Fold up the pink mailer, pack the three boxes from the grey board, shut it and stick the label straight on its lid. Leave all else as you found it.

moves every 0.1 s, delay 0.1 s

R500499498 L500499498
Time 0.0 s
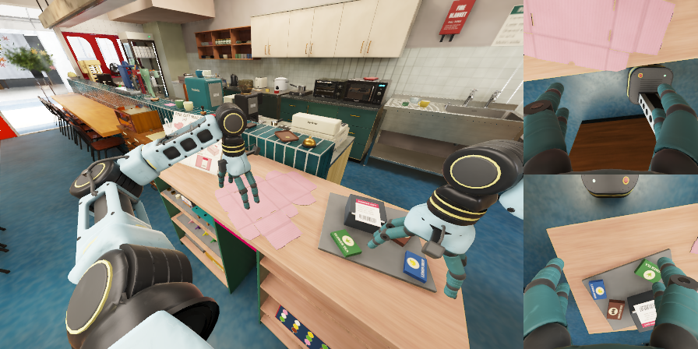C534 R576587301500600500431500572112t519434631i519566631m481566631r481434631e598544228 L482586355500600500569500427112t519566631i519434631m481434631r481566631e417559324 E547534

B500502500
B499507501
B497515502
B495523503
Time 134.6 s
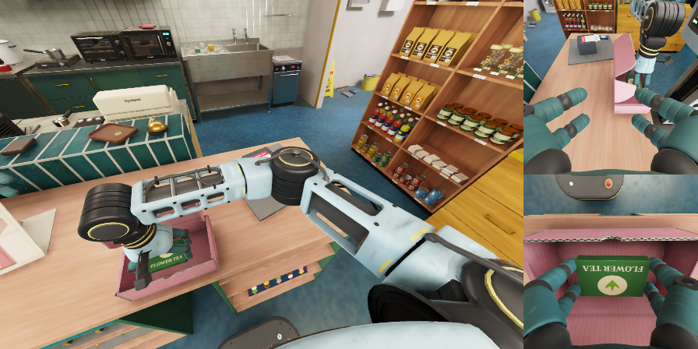C545 R442615291498600507406501465083t519453631i519552631m481552631r481452631e517562310 L385565296583547531535500406052t519534617i519466617m481466617r481534617e377566218 E480545

R501535500
R501526499t500506500i500489501m500489501r500509500
R501516500t500502500i500496500m500496500r500503500
Rt500499500i500501500m500501500r500499500
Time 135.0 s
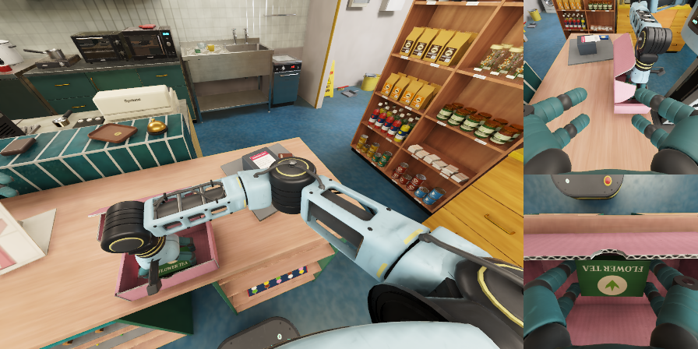C545 R442626291497600508406500465084t519452631i519553631m481552631r481452631e517568309 L385565296583547531535500406052t519534617i519466617m481466617r481534617e377566218 E480545

Rt500497500i500503500m500503500r500497500
Rt500495500i500505500m500505500r500495500
R502500499t500488500i500509500m500510500r500490500
Rt500491500i500505500m500506500r500492500
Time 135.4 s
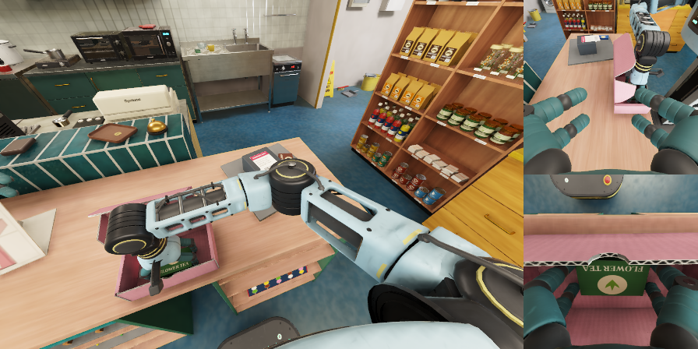C545 R442627291497600508406500465097t519445631i519559631m481558631r481446631e517568309 L385565296583547531535500406052t519534617i519466617m481466617r481534617e377566218 E480545

Rt500495500i500500501m500501500r500495500
Ri500497500r500499500
Rt500501500i500498500m500498500
hold
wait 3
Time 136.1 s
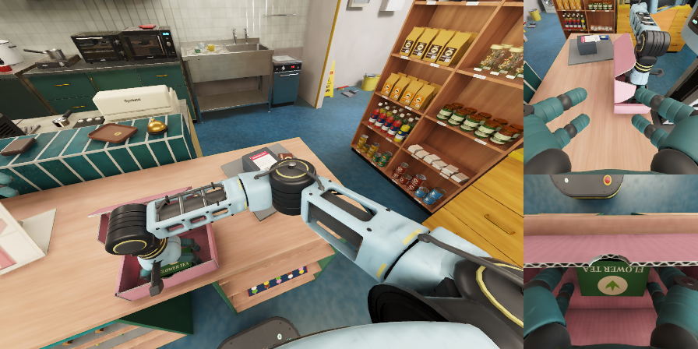C545 R442627291497600508406500465101t519441631i519559631m481559631r481441631e517569309 L385565296583547531535500406052t519534617i519466617m481466617r481534617e377566218 E480545

R501486499
R502472498
R504455494
R510446490
R527451488501500500500
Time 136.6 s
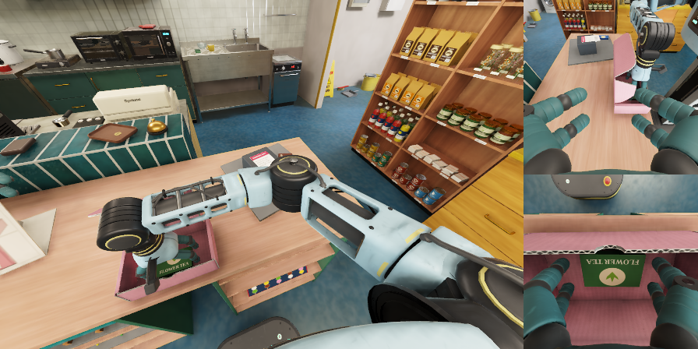C545 R442620291497600508406500465101t519441631i519559631m481559631r481441631e517566310 L385565296583547531535500406052t519534617i519466617m481466617r481534617e377566218 E480545

R545463490502500500500
R560477499
R568487510502500500500 L503499500500500500500
R571494518
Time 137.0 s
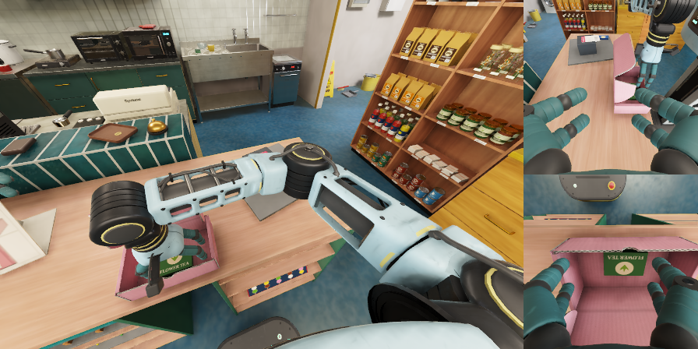C545 R453607288496599509406499465101t519441631i519559631m481559631r481441631e525562315 L385565296583547531535500406052t519534617i519466617m481466617r481534617e377566219 E480545

R571496521
R571497522
R569497524499499499500
R558497533499493498500
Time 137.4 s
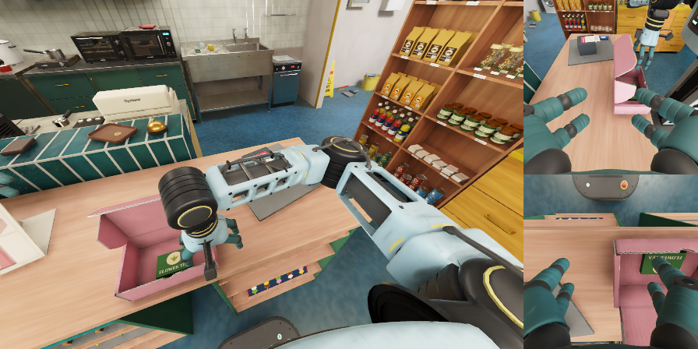C545 R477605295495599510406499465101t519441631i519559631m481559631r481441631e551563322 L385565296583547531535500406052t519534617i519466617m481466617r481534617e377566218 E480545

R546497544499486498500e561494497
R536496552500480498500 L501499499
R530495557500477498500
R528495558500476498500
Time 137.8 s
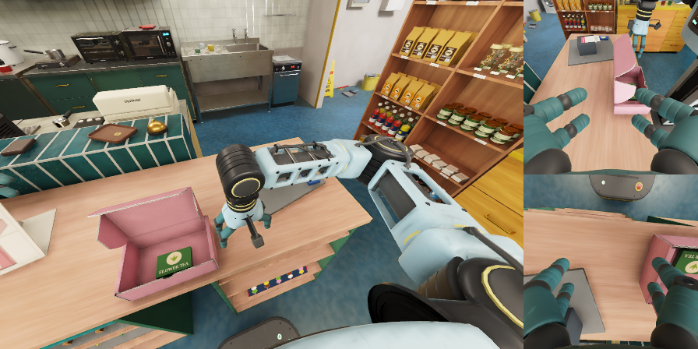C545 R490604307495599509411499454101t519441631i519559631m481559631r481441631e566562321 L384565296583547531535500406052t519534617i519466617m481466617r481534617e376566218 E480545

R528495558500476498500
R529495558500476499500
R529495559500476499500
R529495559500476499500
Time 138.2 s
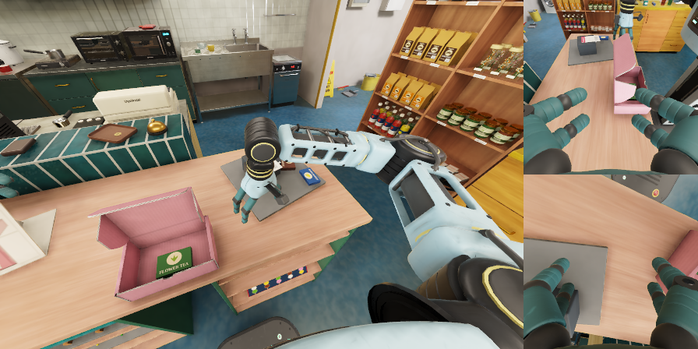C545 R500602328494600506429500430101t519441631i519559631m481559631r481441631e579560318 L384565296583547531535500406052t519534617i519466617m481466617r481534617e377566218 E480545

R528495559500476499500
R528497560501476499500
R529498561501477499500
R530500563501478499500
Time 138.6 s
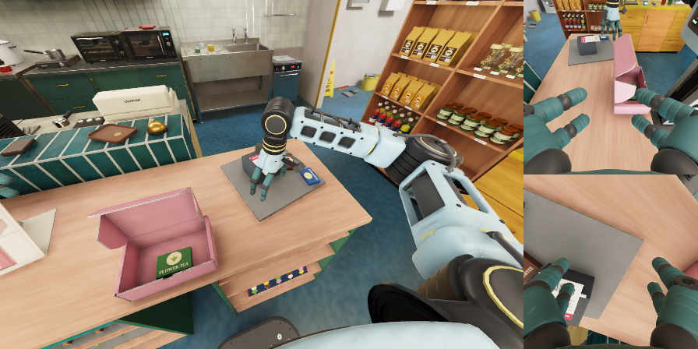C545 R507601345494600504447500415101t519441631i519559631m481559631r481441631e581559317 L384565296583547531535500406052t519534617i519466617m481466617r481534617e376566218 E480545

R530500563501478499500
R530501564501478499500
R531501564501478499500
R530502564501478499500
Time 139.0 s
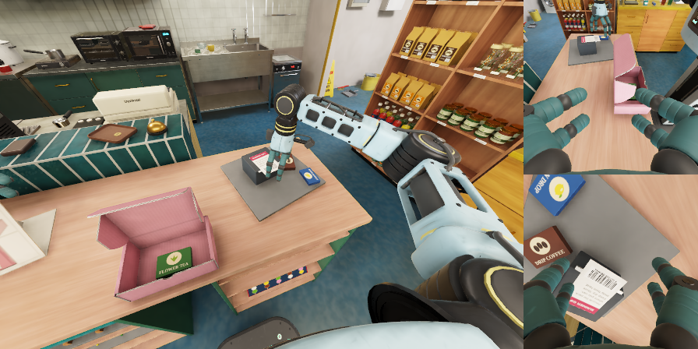C545 R516601365493600502470500405101t519441631i519559631m481559631r481441631e579559318 L384565296583547531535500406052t519534617i519466617m481466617r481534617e376566218 E480545

R530502563501479499500
R527507558501480499500
R524511550501483499500
R517511533501488499500
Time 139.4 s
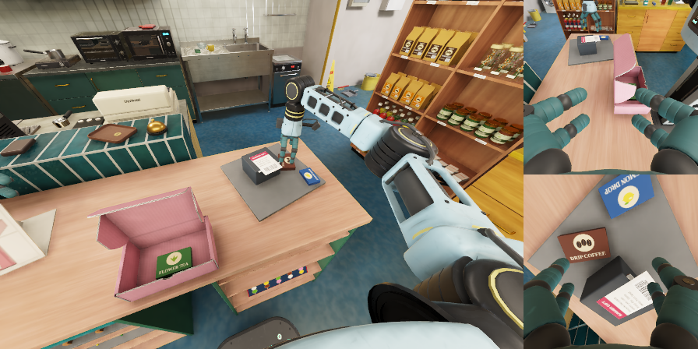C545 R526603388493600499496499400101t519441631i519559631m481559631r481441631e564556322 L384565296583547531535500406052t519534617i519466617m481466617r481534617e376566218 E480545

hold
hold
hold
R501500499501500499500
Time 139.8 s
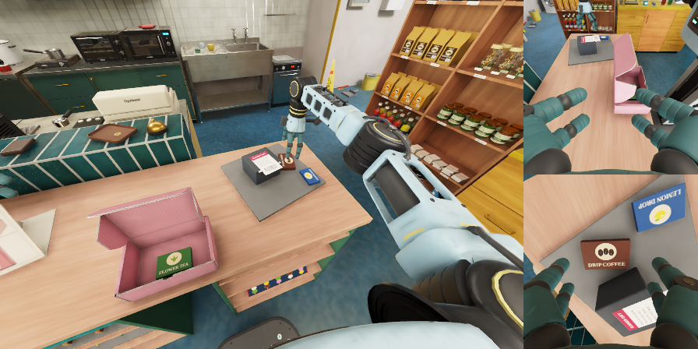C545 R529605394494600499504499400101t519441631i519559631m481559631r481441631e558555322 L384565296583547531535500406052t519534617i519466617m481466617r481534617e377566218 E480545

hold
R501502498t500505500i500495500m500495500r500505500
R500514496501498500500
R500529493500497500500
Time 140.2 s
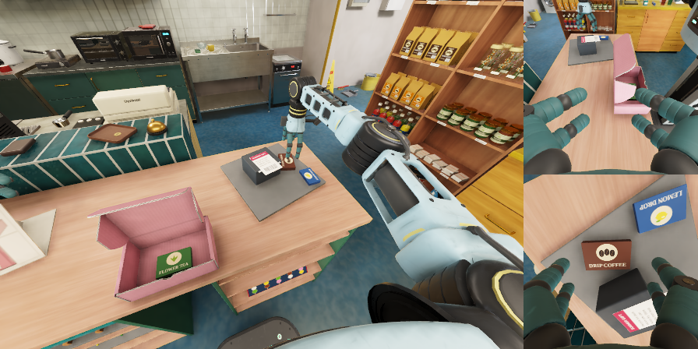C545 R529605394495600500504500400099t519443631i519558631m481558631r481442631e558555322 L384565296583547531535500406052t519534617i519466617m481466617r481534617e376566218 E480545

R500542494500497500500t500504501i500494501m500494501r500505501
R501548496t500505500i500496500m500496500r500504500
R501543497t500505500i500496500m500496500r500504500
R501533498t500504500i500497500m500497500
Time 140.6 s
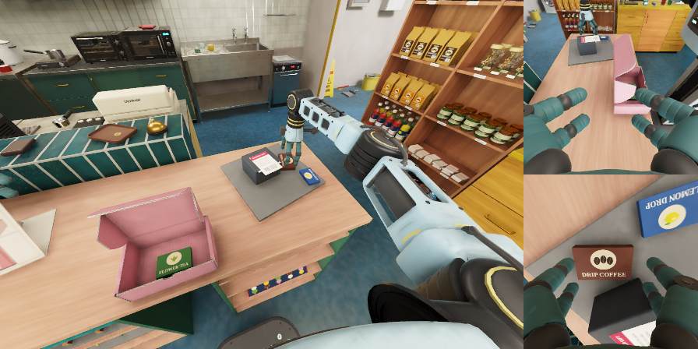C545 R529616393495600499507500400087t519449631i519552632m481551632r481448632e560561322 L384565296583547531535500406052t519534617i519466617m481466617r481534617e376566218 E480545

R501519498t500505500i500496500m500496500r500503500
Rt500506501i500496500m500496500r500504500
Rt500507501i500496500m500496500
R502510499i500496500m500496500r500504500
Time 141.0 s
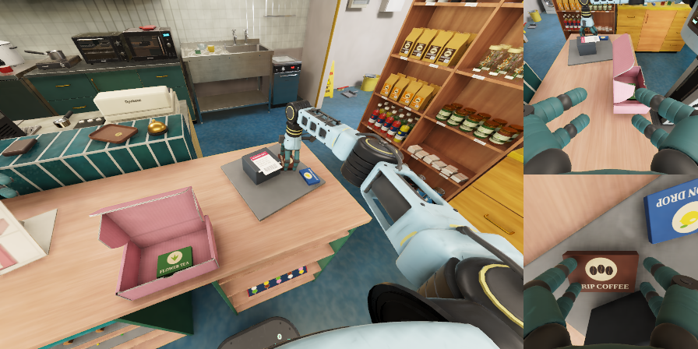C545 R528623394495600502507503400080t519451630i519547631m481547631r481452631e560564323 L384565297583547531535500406052t519534617i519466617m481466617r481534617e377567220 E480545

Ri500496500m500496500r500504500
Rt499507501i500496500m500496500r500504500
Ri500501500m500496500r500504500
Rm500501500r500504500
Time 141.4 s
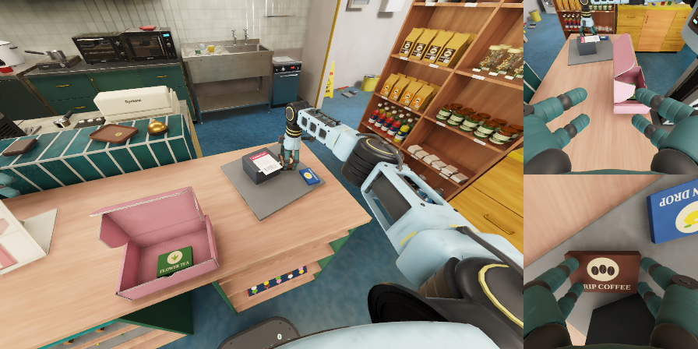C545 R528623395496600504507504400076t519453630i519545631m481544631r481455631e560564323 L384565297583547531535500406052t519534617i519466617m481466617r481534617e377567220 E480545

Rr500505500
Rt500507501
Rt500502501r500505500
Ri500501500r500505500
Rr500505500
Rt499503501i500499500m500499500r500502500
Rt499507501i500493500m500493500r500507500
Rt499511501i500488500m500488500r500512500
Ri500490500m500490500r500511500
Rt500509501i500493500m500493500r500508500
hold
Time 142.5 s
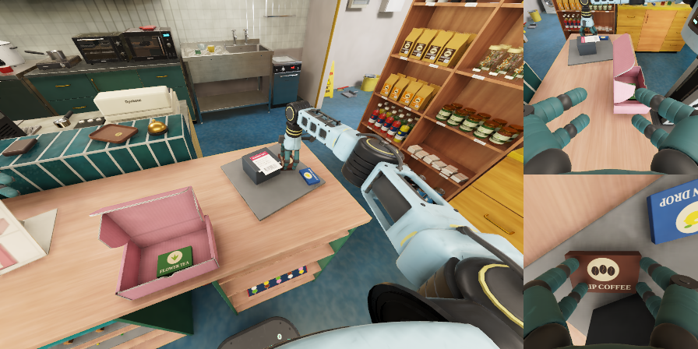C545 R528623395495600504507504400074t519453630i519544631m481542631r481461631e560564323 L384565297583547531535500406052t519534617i519466617m481466617r481534617e377567220 E480545

hold
R502495496e497493501
R505482497
R524475499t499510501i500492500m500492500r500506500
R540470499t500508499i500491499m500492499r500507499
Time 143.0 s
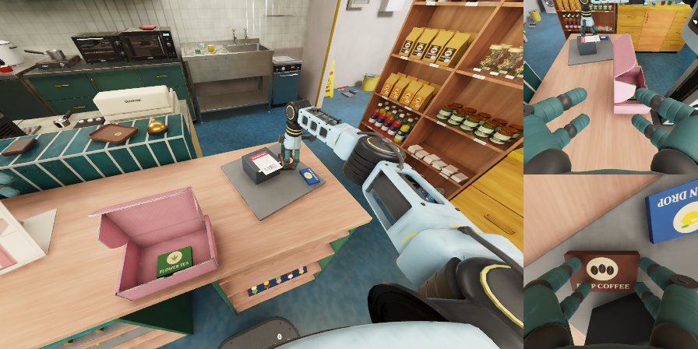C545 R529621394495600502507502400065t519459631i519540631m481538631r481466631e561563322 L384565297583547531535500406052t519534617i519466617m481466617r481534617e377566219 E480545

R538460496t500509499i500490499m500490499r500509499
R523451493500502501500t500504500i500496500m500496500r500504500
R508461493t500504501i500495500m500495500r500504501
R501477495t500504501i500495500m500496500r500503501
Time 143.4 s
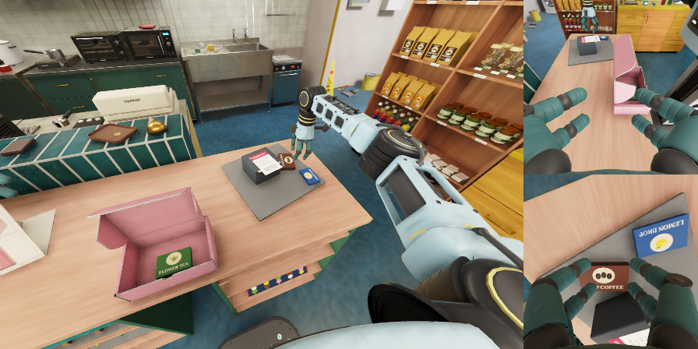C545 R538609393495600500506501400046t519469630i519531631m481529631r481474630e568558321 L384564296583547531535500406052t519534617i519466617m481466617r481534617e376566218 E480545

Rt500505500m500495500r500504500
Rt500505500i500495500m500495500r500505500
Rt500505500i500495500m500495500r500505500
Rt500505500i500495500m500495500r500505500
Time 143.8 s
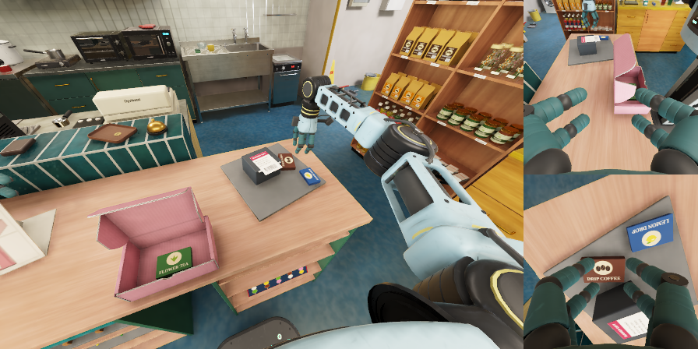C545 R539604392494600500505501400036t519474631i519526631m481525631r481477631e570556320 L384565296583547531535500406052t519534617i519466617m481466617r481534617e377566218 E480545

Rt500505500i500495500m500495500r500505500
Rt500505500i500495500m500495500r500505500
Rt500505500i500496500m500495500r500505500
Rt500505500i500496500m500495500r500505500
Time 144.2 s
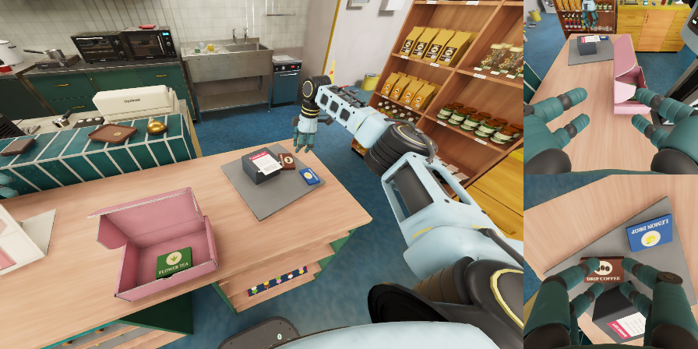C545 R539604392494600500505501400024t519480631i519520631m481519631r481483631e570556321 L384565296583547531535500406052t519534617i519466617m481466617r481534617e376566218 E480545

Rt500505500i500496500m500495500r500505500
Rt500505500i500496500m500495500r500505500
Rt500505500i500496500m500495500r500505500
Rt500505500i500496500m500495500r500505500
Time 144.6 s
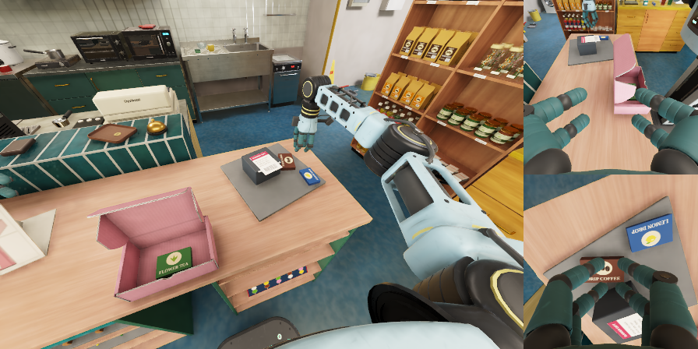C545 R539604392494600500505501400013t519486631i519516631m481513631r481489631e570556321 L384565296583547531535500406052t519534617i519466617m481466617r481534617e376566218 E480545

Rt500505500i500496500m500495500r500505500
R500500499t500499500i500501500m500503500r500497500
R493504502t500483500i500514500m500517500r500480500
R484509505t500475500i500527500m500529500r500469500
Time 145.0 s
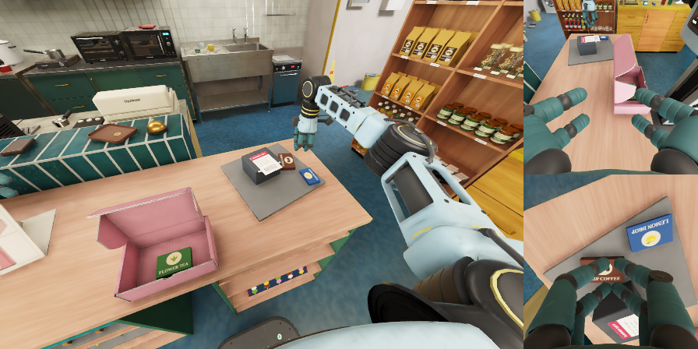C545 R539604392494600500505501400005t519491631i519512631m481509631r481493631e570556321 L384565296583547531535500406052t519534617i519466617m481466617r481534617e376566218 E480545

R476514508500499500500t500468501i500535500m500537500r500462500
R472517509t500462500i500539500m500539500r500460500
R477523507501499500500t500470500i500528500
R485530503i500520499m500520499r500480499
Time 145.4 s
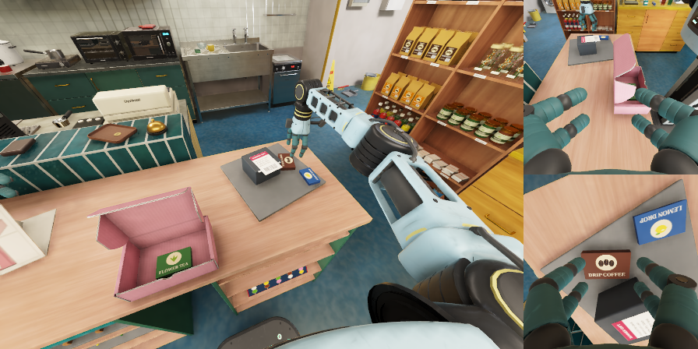C545 R532608395494600500506500400076t519454633i519546632m481546632r481454633e561557322 L384565296583547531535500406052t519534617i519466617m481466617r481534617e376566218 E480545

R494535501502500500500t500491499
R499536499502500500500t500499499i500499499m500500499r500500499
R501531499502500500500t500503499
R501525498
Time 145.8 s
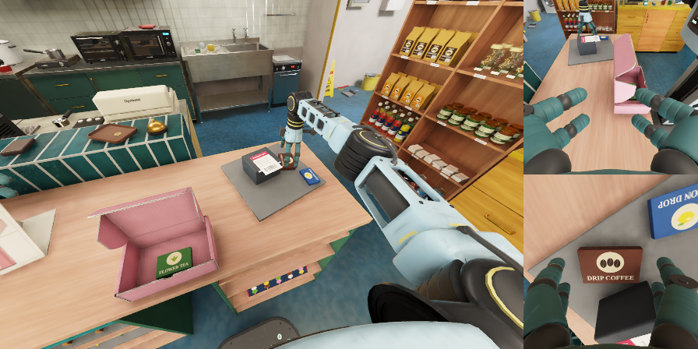C545 R529618396494600501506501400112t519435632i519564631m481564632r481436632e555560322 L384565296583547531535500406052t519534617i519466617m481466617r481534617e377566218 E480545

R501516498t500504500i500496500m500496500r500504500
R501509498t500504500i500495500m500495500r500504500
Rt500504500r500504500
Rt500504500i500496500m500496500r500504500
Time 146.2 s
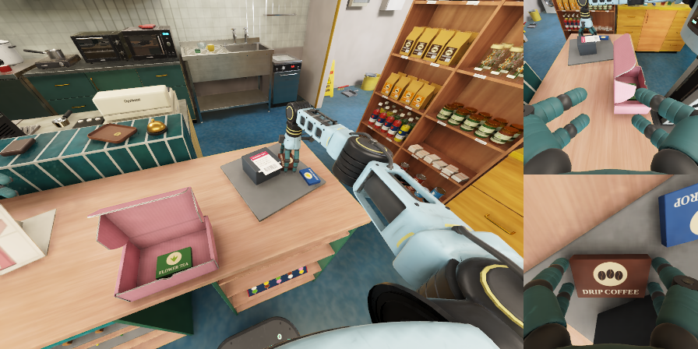C545 R529625396494600502506502400099t519442631i519557631m481557631r481442632e554564322 L384565296583547531535500406052t519534617i519466617m481466617r481534617e377566218 E480545

Rt500504500i500496500m500496500r500504500
Rt500499500i500496500m500496500r500504500
Rt500501501i500497501m500497501r500502501
Rt500506501i500492502m500492502r500508502
Rt500511501i500487502m500487502r500514502
Ri500486502m500486502r500515502
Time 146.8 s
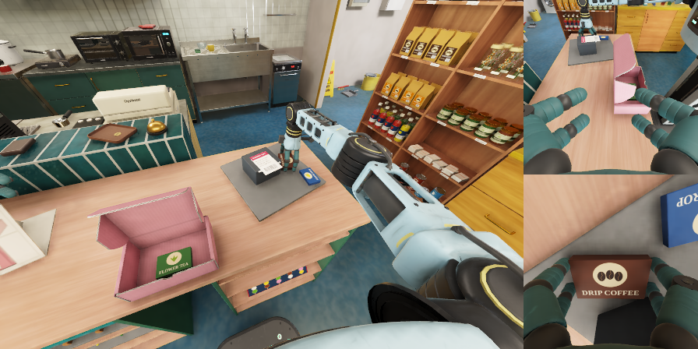C545 R529625396494600502506502400092t519445632i519554632m481554632r481445632e554564322 L384565296583547531535500406052t519534617i519466617m481466617r481534617e376566218 E480545

Ri500486501
Rr500513501
hold
Rm500487501
hold
R501499497
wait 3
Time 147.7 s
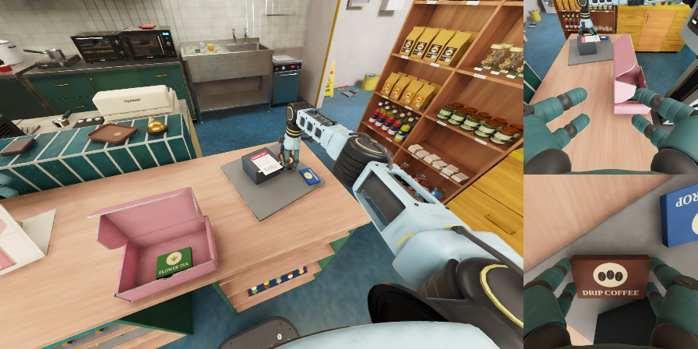C545 R529625396494600502506502400091t519446631i519553632m481553632r481446632e555564322 L384565296583547531535500406052t519534617i519466617m481466617r481534617e376566218 E480545

hold
R501486497
R504473498
R522469499
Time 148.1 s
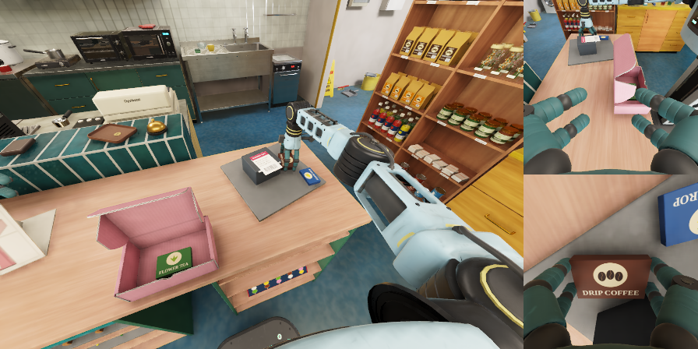C545 R528623396494600502506502400091t519446631i519553632m481553632r481446632e555563321 L384565296583547531535500406052t519534617i519466617m481466617r481534617e377566218 E480545

R539470500
R538463500
R525453496500501500500
R502456480500507501500e532485495
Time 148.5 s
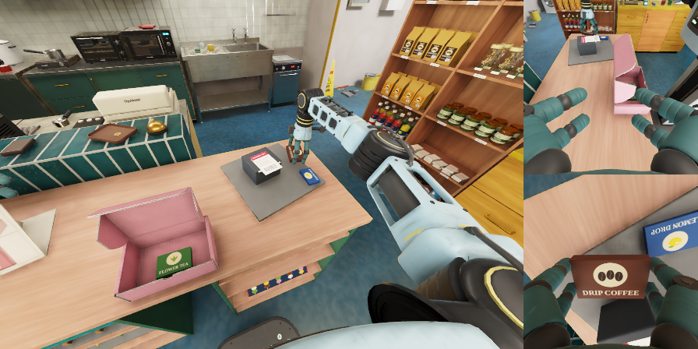C545 R538612396494600502506503400091t519446631i519553632m481553632r481446632e563560321 L384565296583547531535500406052t519534617i519466617m481466617r481534617e376566218 E480545

R485467462500514501500
R475480446500519501500
R470489438500522501500
R468495435499523501500
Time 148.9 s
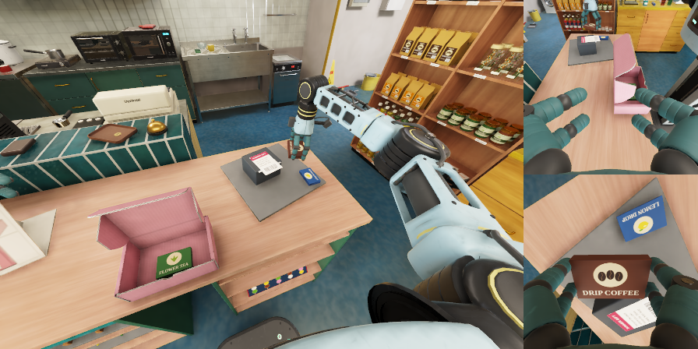C545 R534602386494600505492504400091t519446631i519553632m481553632r481446632e575557319 L384565296583547531535500406052t519534617i519466617m481466617r481534617e376566218 E480545

R467498434499523502500
R466500434498523502500
R466500434498524502500e510503495
R467500434498524502500e506501497
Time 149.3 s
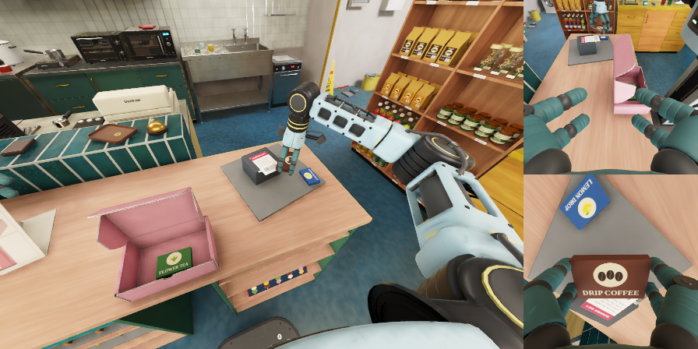C545 R523601365494600507467504406091t519446631i519553632m481553632r481446632e585559315 L384565296583547531535500406052t519534617i519466617m481466617r481534617e376566218 E480545

R467500435499524502500
R467501435499523502500
R466501435499523502500
R466501435499524502500
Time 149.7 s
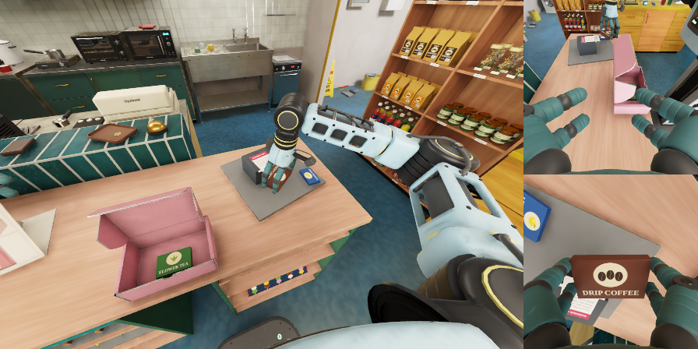C545 R512600345495600508443504418091t519446631i519553632m481553632r481446632e586559315 L384565296583547531535500406052t519534617i519466617m481466617r481534617e376566218 E480545

R466501435499524502500
R466503435499524502500
R466505435499523502500
R466506435499523502500
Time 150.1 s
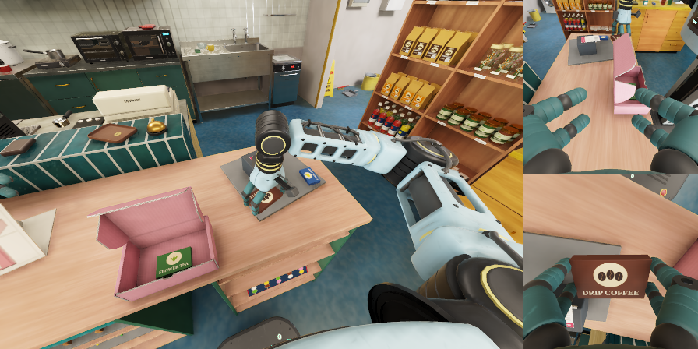C545 R501601325496599510424503436091t519446631i519553632m481553632r481446632e580561317 L384565296583547531535500406052t519534617i519466617m481466617r481534617e376566218 E480545

R466506436499523502500e453506511
R464506438499522502500e447503510
R460506442499520502500e443491509
R452506452499514502500e437491505
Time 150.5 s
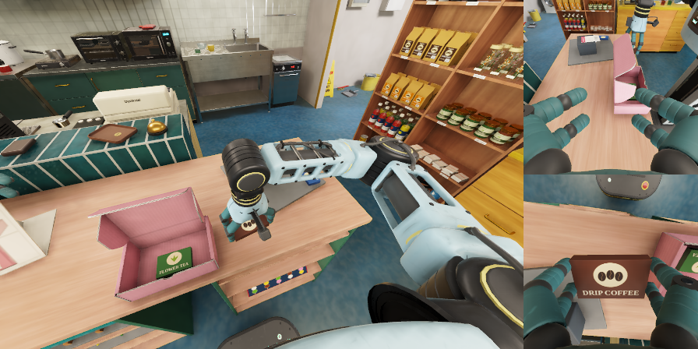C545 R490603306497599511410502456091t519446631i519553632m481553632r481446632e566563321 L384565296583547531535500406052t519534617i519466617m481466617r481534617e376566218 E480545

R444506463e431491499
R437506471
R434505475
R432505476
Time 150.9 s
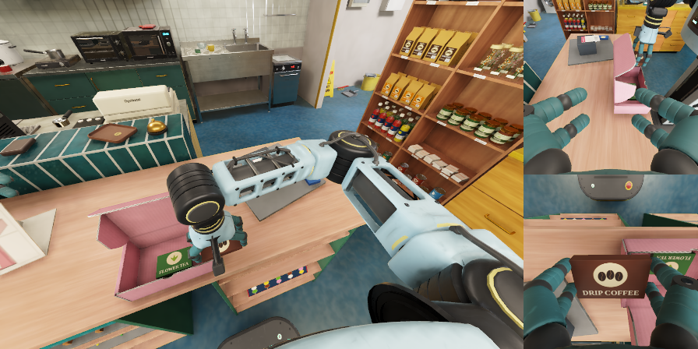C545 R473605294497599511406501465091t519446631i519553632m481553632r481446632e546560322 L385565296583547531535500406052t519534617i519466617m481466617r481534617e377566218 E480545

R433505478
R437507488499500501500
R444510498498500501500
R458518505498500501500
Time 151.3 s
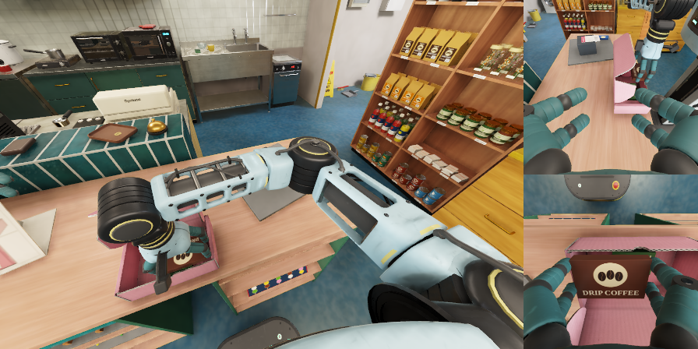C545 R452607289498600510406501465091t519446631i519553632m481553632r481446632e525559315 L385565296583547531535500406052t519534617i519466617m481466617r481534617e377566219 E480545

R472526507498500501500
R485534505
R493536502
R498533500
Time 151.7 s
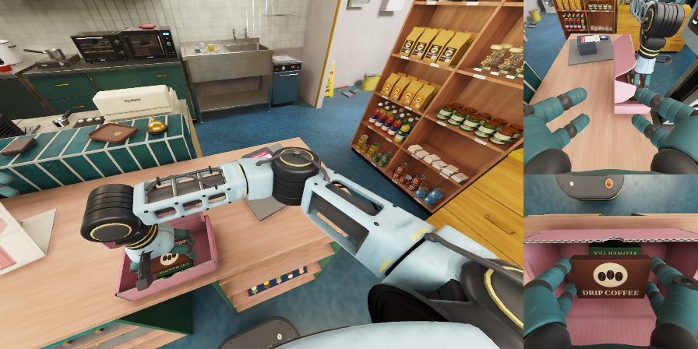C545 R443615291498600507406501465091t519446631i519553632m481553632r481446632e517562310 L385565296583547531535500406052t519534617i519466617m481466617r481534617e377566218 E480545

R500525500t500506501i500490501m500491501r500510501
R500516499t500502501i500497501m500497501r500503501
Rt500499500i500501500m500501500r500499500
R501503499t500497500i500503500m500503500r500497500
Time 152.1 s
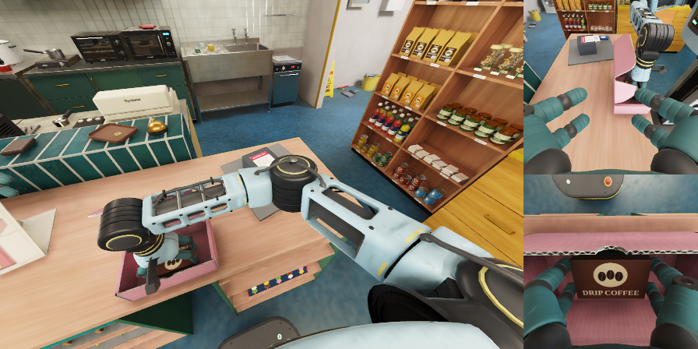C545 R442623291497600507406500465093t519445632i519554632m481554632r481445632e517567309 L385565296583547531535500406052t519534617i519466617m481466617r481534617e377566218 E480545

Rt500495500i500504500m500504500r500495500
Rt500493500i500507500m500507500r500493500
Rt500496500m500505500r500495500
Ri500503500
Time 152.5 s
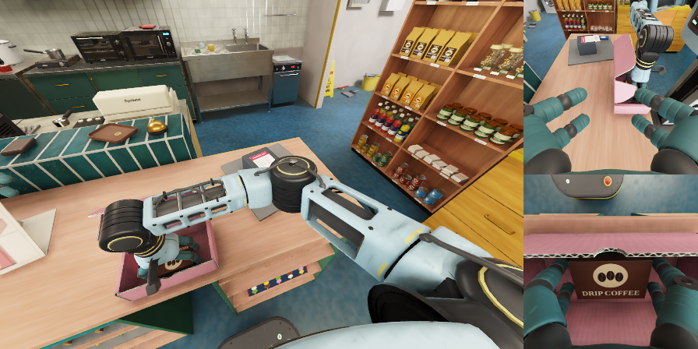C545 R442623291497600507406500465106t519438631i519560632m481560632r481439632e517567309 L385565296583547531535500406052t519534617i519466617m481466617r481534617e377566218 E480545

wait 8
R501499501
hold
hold
hold
hold
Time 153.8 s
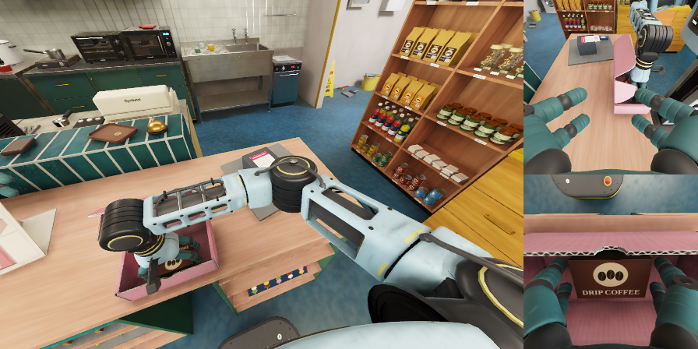C545 R442623291497600507406500465108t519438631i519562631m481562632r481438632e517567309 L385565296583547531535500406052t519534617i519466617m481466617r481534617e377566218 E480545

R502489499
R503478498t500505500i500495500m500495500r500505500e499487502
R506464494t500511500i500489500m500489500r500511500
R513456489501500500500t500511499i500489499
R527459487502500500500t500510499i500490499m500490499r500510499
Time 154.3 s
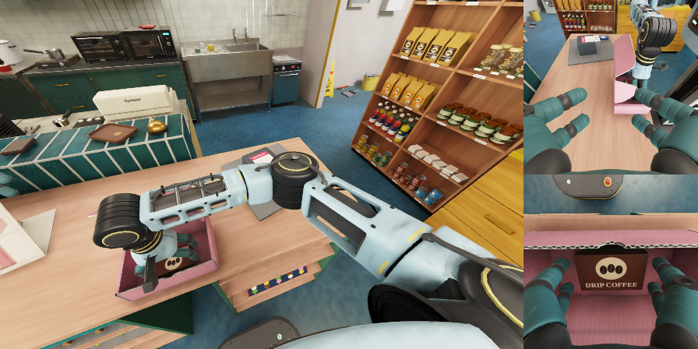C545 R442618291497600508406500465097t519444632i519557632m481557632r481442632e517564310 L385565296583547531535500406052t519534617i519466617m481466617r481534617e377566218 E480545

R542468489502500501500i500490499m500490499r500510499
R554480498t500506500i500495500m500497499r500503499
R560489508501500500500i500495500m500496500r500504500
R562495515t500504500i500495500m500496500r500504500
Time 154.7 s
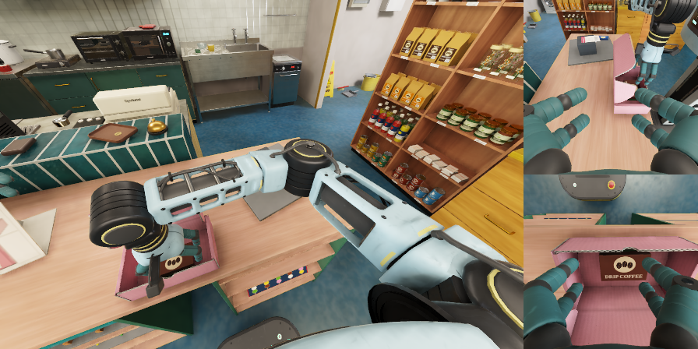C545 R453607288495599510406499465076t519454631i519546631m481546631r481454631e525560315 L385565296583547531535500406052t519534617i519466617m481466617r481534617e377566219 E480545

R563497518t500507500i500490500m500490500r500511500
R563497520t500501500i500499500m500498500r500502500
R562497522i500502500e564498509
R558500529t500497500
